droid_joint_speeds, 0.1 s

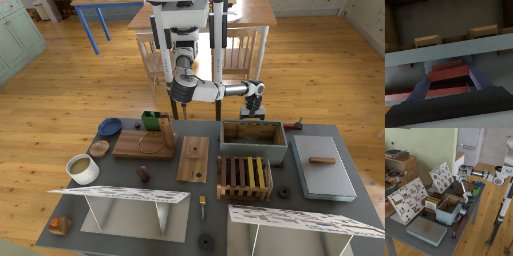R joints -2 96 -110 126 -110 79 126, 477 337 38, 25 2 -97, 9 -100 0, 87. Torso joints 674. Base. Camera 1217 195 848, -66 -14 -74, -13 99 -8

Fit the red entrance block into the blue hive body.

[0.04, -0.01, -0.02, -0.08, -0.01, -0.05, -0.10, 0.30, 0.000, 0.000, 0.000, 0.00]
